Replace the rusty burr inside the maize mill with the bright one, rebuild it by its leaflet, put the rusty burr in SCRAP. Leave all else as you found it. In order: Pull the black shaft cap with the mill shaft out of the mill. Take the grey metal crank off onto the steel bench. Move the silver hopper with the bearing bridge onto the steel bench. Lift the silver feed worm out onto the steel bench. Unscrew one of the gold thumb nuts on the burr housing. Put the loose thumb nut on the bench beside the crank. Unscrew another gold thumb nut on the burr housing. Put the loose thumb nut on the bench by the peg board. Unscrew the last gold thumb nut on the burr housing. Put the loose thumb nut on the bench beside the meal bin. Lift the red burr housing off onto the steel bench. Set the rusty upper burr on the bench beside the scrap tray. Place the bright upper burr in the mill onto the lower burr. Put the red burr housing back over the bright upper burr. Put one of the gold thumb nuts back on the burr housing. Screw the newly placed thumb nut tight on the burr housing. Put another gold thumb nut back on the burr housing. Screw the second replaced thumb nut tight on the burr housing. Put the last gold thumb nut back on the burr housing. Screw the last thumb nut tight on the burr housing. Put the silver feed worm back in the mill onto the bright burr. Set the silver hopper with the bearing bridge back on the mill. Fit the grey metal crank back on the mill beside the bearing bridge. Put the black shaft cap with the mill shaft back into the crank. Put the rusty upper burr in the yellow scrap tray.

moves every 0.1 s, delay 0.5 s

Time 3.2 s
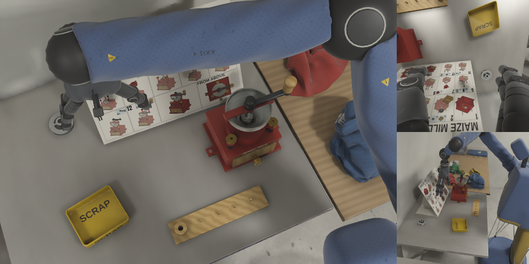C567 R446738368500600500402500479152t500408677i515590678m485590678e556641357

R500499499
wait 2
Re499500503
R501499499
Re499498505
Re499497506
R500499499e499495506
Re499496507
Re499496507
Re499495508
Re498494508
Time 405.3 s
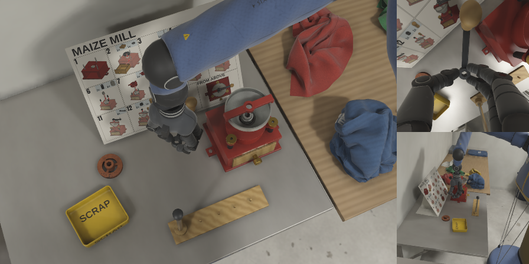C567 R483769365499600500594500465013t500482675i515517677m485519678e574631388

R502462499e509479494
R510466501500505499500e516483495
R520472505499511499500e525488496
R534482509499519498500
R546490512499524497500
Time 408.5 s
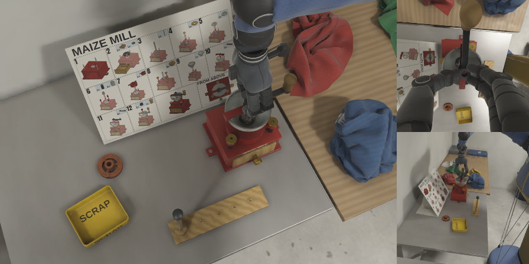C567 R528742378505600495540493409013t500482675i515517677m485519678e624619381

R500501499
hold
hold
hold
hold
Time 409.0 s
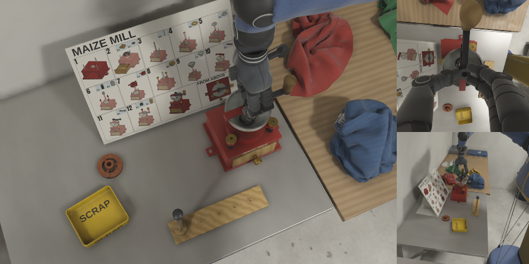C567 R528744378505600494540493409013t500482675i515517677m485519678e624620382

hold
Rt500528486i500474487m500474488
hold
Rt500516493i500485494m500485494
Rt500502500i500499500m500498500
Rt500499500i500501500m500501500
Rt500498500i500503500m500503500
Rt500497500i500503500m500503500
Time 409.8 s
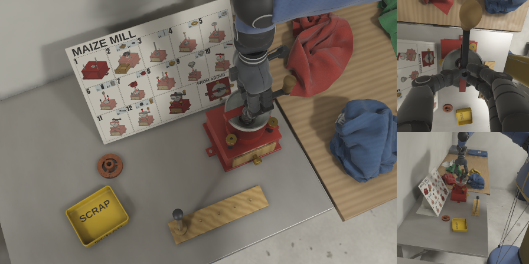C567 R528745378505600494540493409013t500482675i515517677m485518678e624620382

Rt500494500i500506500m500506500
Rt500493500i500507500m500506500
Rt500495500i500505500m500504500
hold
hold
R499494498
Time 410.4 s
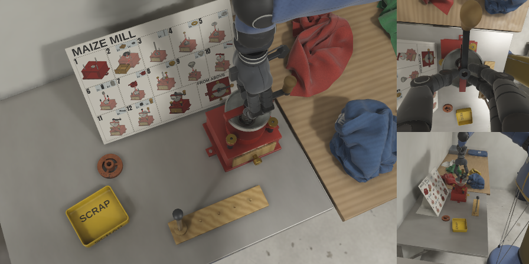C567 R528745378506600494540493409020t500479676i515520678m485522678e623620382

R499484498
R500476498
R500475498
R500480498
R499490499
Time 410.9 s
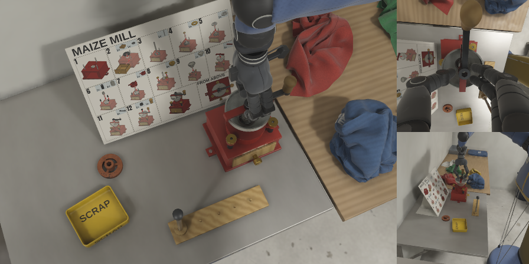C567 R528745378506600494540493409032t500472676i515526678m485527678e623620382

R499497499
hold
hold
hold
hold
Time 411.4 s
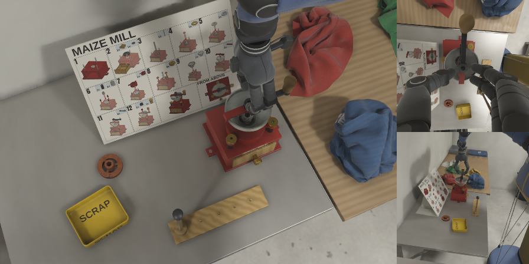C567 R528735378505600495540493409032t500472676i515526678m485527678e625616380

hold
R497496494500501500500t500499500
R492493488500503500500t500504499i500497499m500497499
R484494476500505500500t500499500i500499500m500499500e488496502
R477498466500506501500t500507499i500495499m500495499e481497504
R473501458500508501500t500513496i500490497m500490497e475500506
R471503455499509501500t500516495i500488497m500488497e472503507
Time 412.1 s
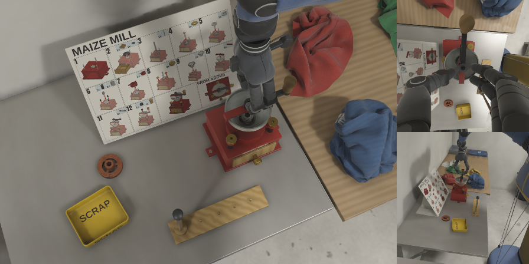C567 R528735378506600495540493409032t500472676i515526678m485527678e625616380

R471505454499509501500t500495501i500504501m500503501e469505507
R471505454499509501500t500489504e466504506
R470505454499509501500e463504506
R470506454499508501500e460506505
R470506454499508501500e461507505
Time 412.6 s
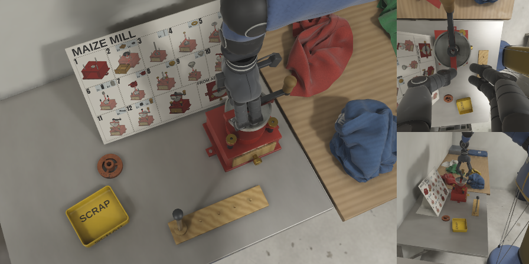C567 R519733365504600494531493405021t500478675i515522677m485522677e616614381

R471507454498509501500t500499500e460508503
R471506455498509501500e458507501
R472506456499508501500
R476504462499507501500m500501500
R482503471499506501500
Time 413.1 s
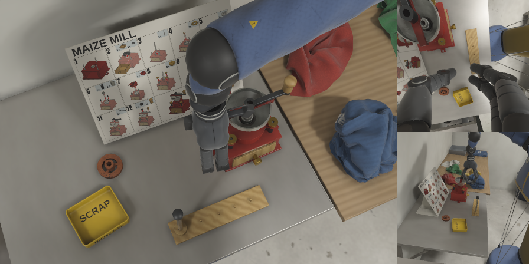C567 R503737342502600494515493401028t500474677i515525678m485524678e595614384

R491501484
R497500494
hold
hold
hold
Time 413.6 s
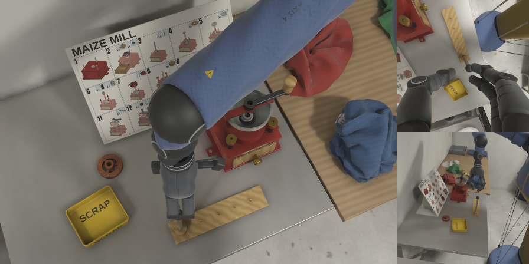C567 R489741319500600492500492400030t500473677i515526678m485525678e570617384

hold
hold
hold
hold
R501509498
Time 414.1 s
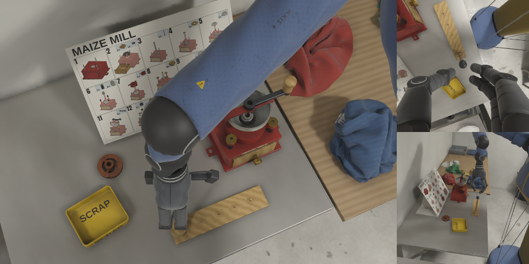C567 R486741316499600491498491400030t500473677i515526678m485526678e567618384

R502519497e497513503
R501523497
R500521498
R501520498
R501517498
R500510499
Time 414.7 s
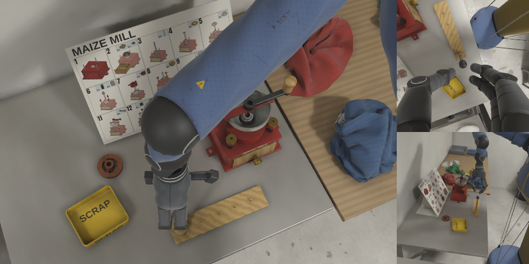C567 R487744315499600491498491400030t500473677i515526678m485526678e566621385

hold
hold
Rt500504500i500497500m500496500
Rt500505500i500496500
Rt500505500m500496500
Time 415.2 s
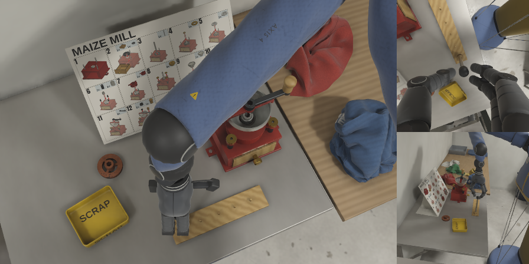C567 R487754315499600491498491400030t500473677i515526678m485526678e563627386

Rt500505500i500496500m500496500
R499499498t500505500i500496500m500496500
Rt500505500i500496500m500496500
Rt500505500i500496500m500495500
Rt500500499i500496500m500501500
Rt500507497i500496498m500495498
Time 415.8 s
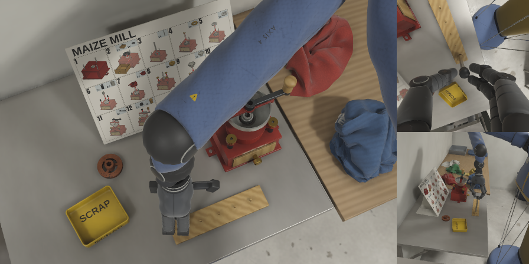C567 R487755315499600491498491400022t500477677i515522678m485522678e563628386

Rt500514494i500491496m500490496
Rt500517492i500489495m500487495
Rt500513495i500491497m500490497
hold
hold
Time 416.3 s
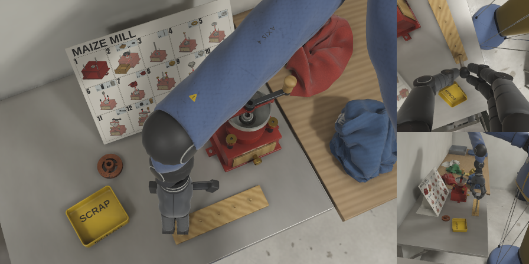C567 R487755315499600491498491400015t500481677i515519678m485519678e563628386

R500486499
R501473500500501500500
R505465506500505499500t500513495i500490497m500489496e521475497
R509464515501509499500t500514494i500489496e531475498
R514464525501514500500t500516493i500488495m500487495e544478498
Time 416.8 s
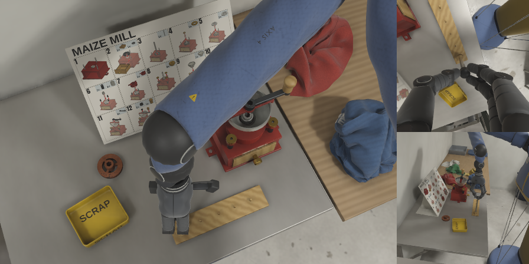C567 R487755315499600491498491400012t500484676i515518677m485518678e563628386

R519464531501518500500t500517492i500486494m500485494e553481498
R522464535500520499500i500487495e556482496
R521465535500520499500t500518492i500487495
R520465534501519499500
R520465535501519499500
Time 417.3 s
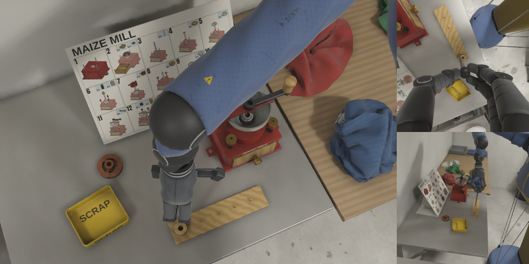C567 R490741320498600492488492401012t500484676i515518678m485518678e571619385

R521465535501520500500
R521465535501520500500e547491489
R521465534501520500500e542490487
R520464535501520499500e539492488
R521467536500520500500e537497488
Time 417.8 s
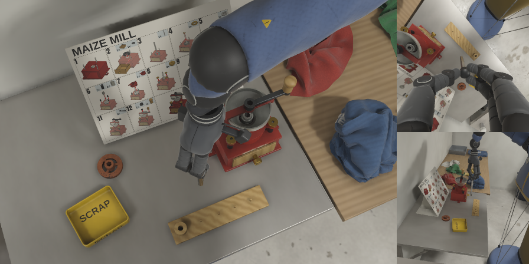C567 R501723339496600494455493411011t500484676i515517677m485518677e598610383

R522471537500521500500e535498488
R522478536500520500500e531490485
R519485530500518500500e523483483
R512494520501512500500e514485487
R505503509501506499500e506493494
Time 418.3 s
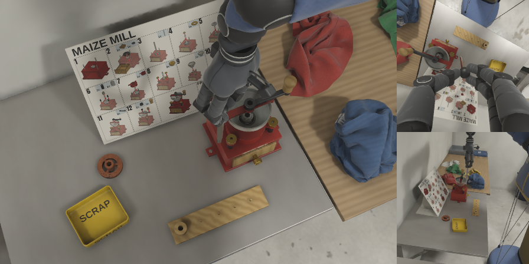C567 R513705358493600496426492434011t500484676i515517677m485518677e622605377

R501504502e502498498
Re502501500
R500498498501500500500
hold
hold
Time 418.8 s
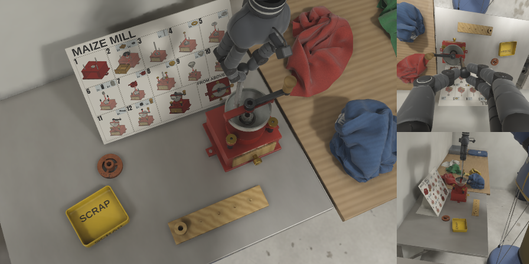C567 R522699374491600497409491459011t500484676i515517677m485518677e636598369

hold
hold
hold
R499498498
hold
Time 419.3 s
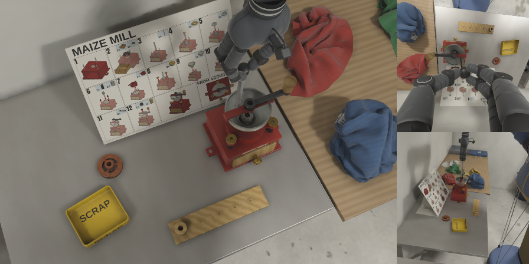C567 R522699374492600498409492459011t500484676i515517677m485518677e636598369

R499498498
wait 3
R507499502500499500500
R515501506e516506496
R519502507500499500500e517500492
R517501506501498499500e513492490
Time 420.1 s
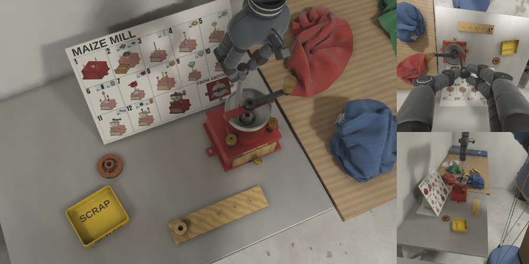C567 R522699374492600498409492459011t500484676i515517677m485518677e636598369

R509499503e508493493
hold
hold
hold
hold
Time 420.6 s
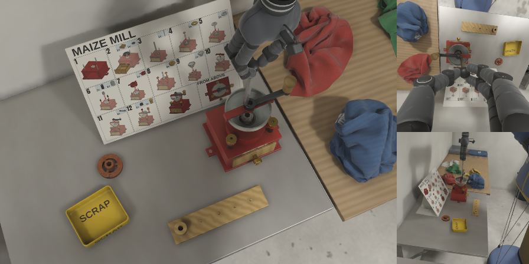C567 R528700377492600498410492458011t500484676i515517677m485518677e641598367

hold
R501498498
hold
R500498498
hold
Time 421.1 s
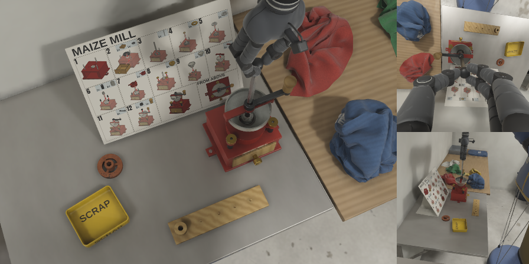C567 R530700378492600498410492457011t500484676i515517677m485518677e642596365

hold
R500499498
R500502498
R499504498
R499504498
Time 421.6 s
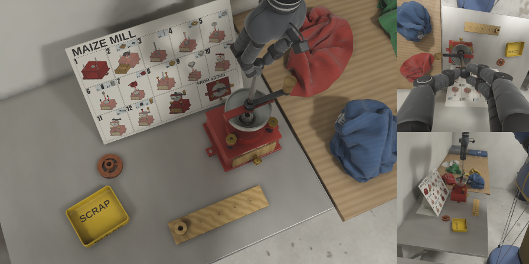C567 R530700378493600499410493457011t500484676i515517677m485518677e642596365

R499503498
R500504498
R500504498
R500504498
R500504498
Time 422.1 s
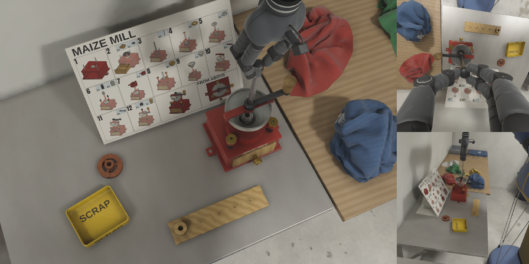C567 R530702378493600499410493457011t500484676i515517677m485518677e642597365

R499504499
R499504499
R499504498
R500504498
R500503498
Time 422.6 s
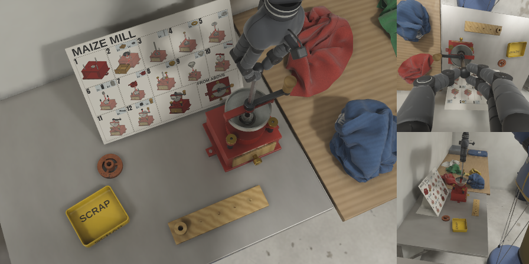C567 R530705377493600498410493457011t500484676i515517677m485518677e642598366

R499503498
R499504498
R499504498e502503501
R500504499e502503501
R500504499e502504501
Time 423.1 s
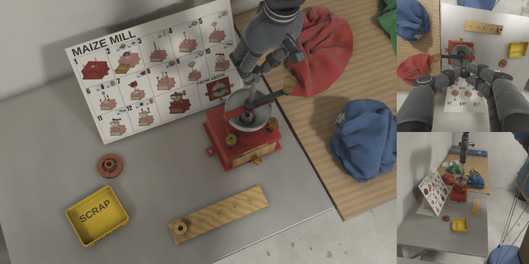C567 R530708378493600498410493457011t500484676i515517677m485518677e642600367

R500504498t500517493m500485494e502506502
R500504498e502506502
R500504498e502504501
R499504498
R499503498
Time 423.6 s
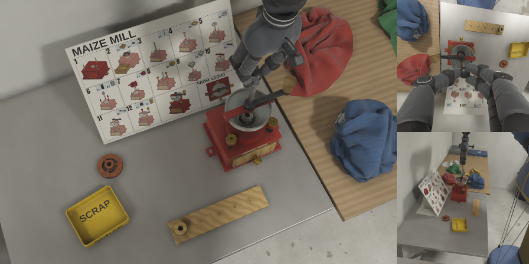C567 R530711378493600499410493457011t500484676i515517677m485518677e641601368

R499503499
R500504499
R500504498
R500504498
R499504498
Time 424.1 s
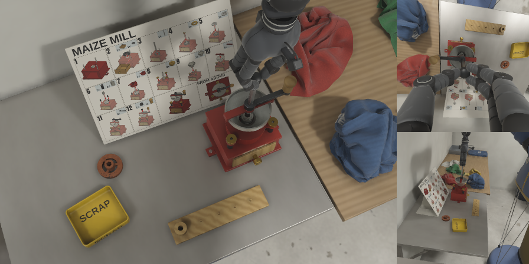C567 R530714377493600498410493457011t500484676i515517677m485517677e641602369

R499504498
R500504498
R500504499
R500504499
R499503498
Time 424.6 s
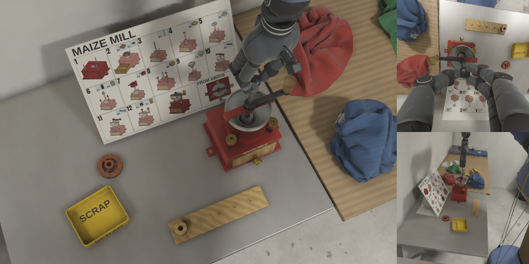C567 R530717378493600498410493457011t500484676i515517677m485517677e640604369

R499504498
R500504498
R500504498
R500503498
R499504499e501503501
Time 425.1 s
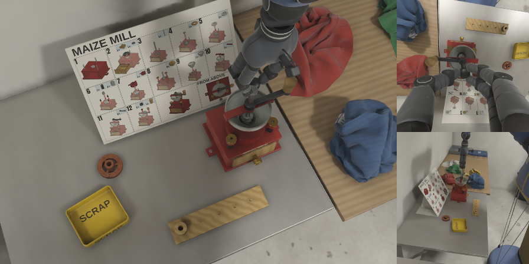C567 R530721378493600499410493457011t500484676i515517677m485517677e640606371

R499504499e501502501
R499504498
R500504498
R500504498
R500504498
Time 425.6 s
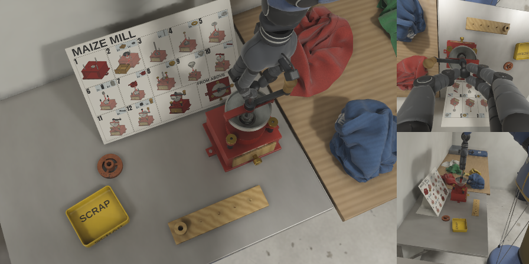C567 R530723377493600498410493457011t500484676i515517677m485517677e640607371

R500504498
R500504499
R500504499
R500504498
R499503498
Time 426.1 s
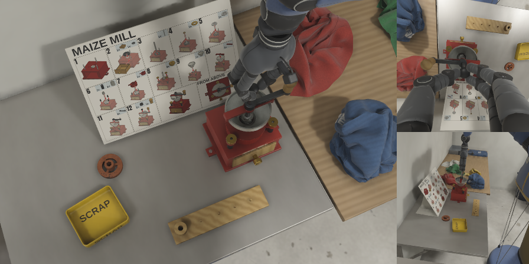C567 R530727377493600499410493457011t500484676i515517677m485517677e639608372

R499504498
R499504499
R500504499
R500504498
R500504498
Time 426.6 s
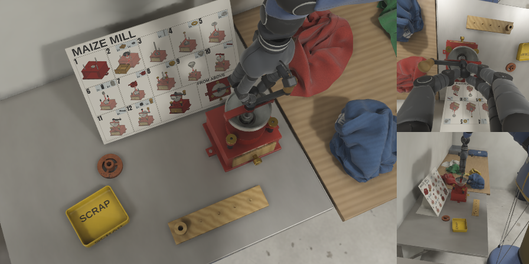C567 R530730377493600499410493457011t500484676i515517677m485517677e639609373

R499504498
R499504499
R500504499
R500504498
R500504498e504513503
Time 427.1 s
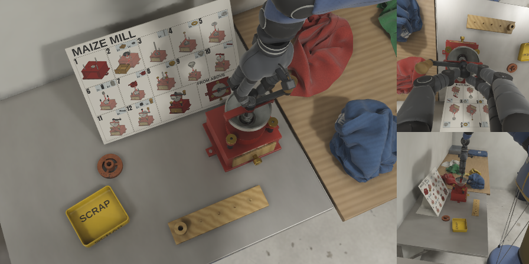C567 R530733377493600498410493457011t500484676i515517677m485517677e638611374

R499504498e505517504
R500505498e505514503
R500504498e503509502
R499504498e502507502
R499504499e502504501
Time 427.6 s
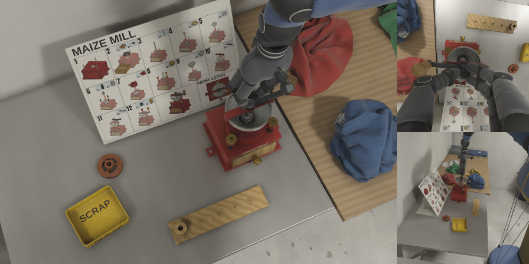C567 R530736377493600499410493457011t500484676i515517677m485517677e638613375

R500504499e502505501
R500503498e503506501
R500503498e502505501
hold
R500498498
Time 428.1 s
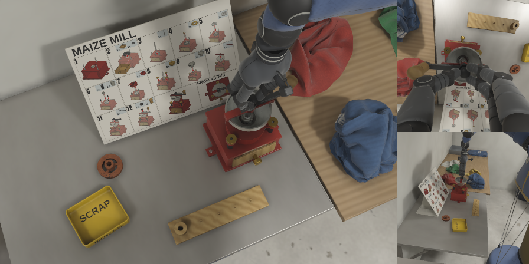C567 R530739377492600498410493457011t500484676i515517677m485517677e638618376

hold
hold
R499499499
hold
hold
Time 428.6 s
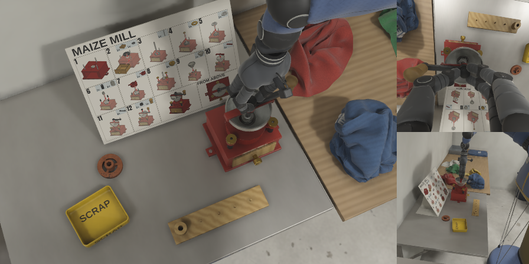C567 R530741377493600499410493457011t500484676i515517677m485517677e638619377

R498498498
R497498498
hold
Rt500513495i500490497m500489496
Rt500504499i500497499m500496499
Rt500499500i500501500m500501500
Rt500498500i500502500m500502500
Rt500497500i500503500m500503500
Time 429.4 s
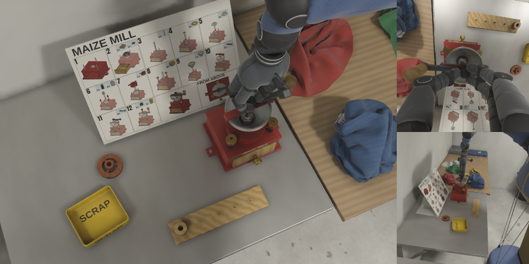C567 R529741377493600499410493457011t500484676i515517677m485517677e637619377

Rt500496500i500504500m500504500
Rt500492500i500508500m500507500
Ri500506500
Ri500503500m500503500
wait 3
R499484499501500498500
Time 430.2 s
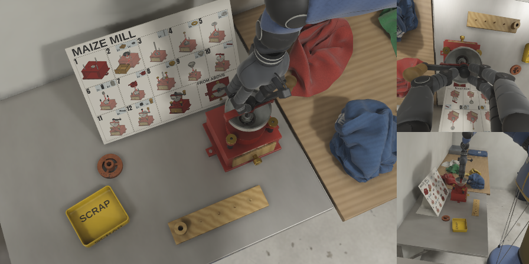C567 R529741377493600499410493457022t500478677i515523678m485522678e637619377

R499471499501500496500
R498465498501500495500
R499468498501500495500
R499480498501500496500e492486498
Re495493499
hold
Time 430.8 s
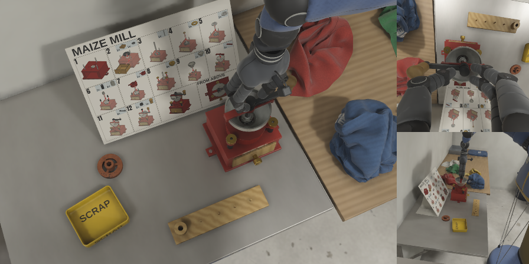C567 R529735378495600499410495457030t500473677i515526678m485526678e636615376

hold
hold
Rt500491503i500509503m500509503
Rt500473506i500530506m500529506
Rt500448503i500545504m500551503
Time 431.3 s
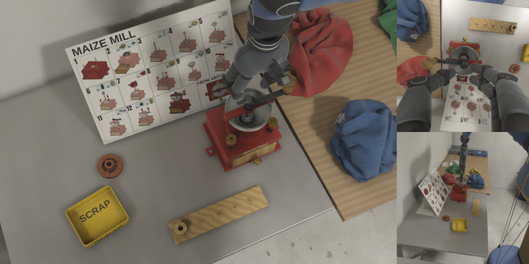C567 R529727377500600501410500457030t500473677i515526678m485526678e632609375

Rt500448499i500554498m500553498
Rt500459494i500539495
Rt500481495i500523495m500520495
Rt500492497
hold
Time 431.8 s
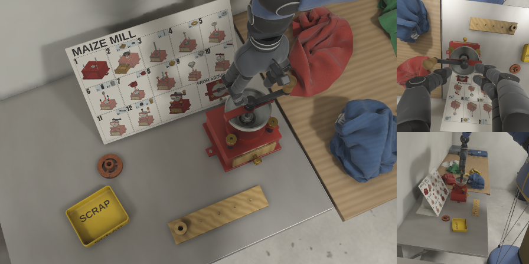C567 R529727377500600500410500457063t500457681i515543683m485542683e632609375

R499498498t500503499i500497499m500497499
R498493498t500512500i500488500m500489500
R495489497m500489500
R486490495t500510499i500489499m500489499
R476495493499500501500t500508499i500490499m500489499
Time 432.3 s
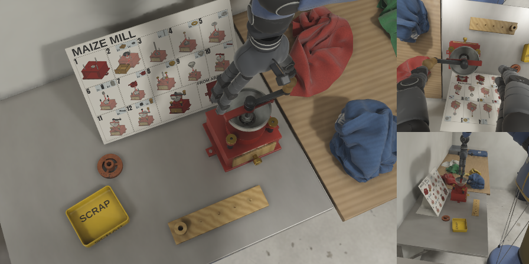C567 R529727377500600500410500457152t500408677i515590678m485590678e632609375

R468500492i500489500m500489500e473497507
R463505491t500506500i500488500m500488500
R458508489500500501500t500506500i500488500m500487500
R457510488t500508500i500488500m500488500
R457510489500500502500t500508500i500488500m500488500e462506509
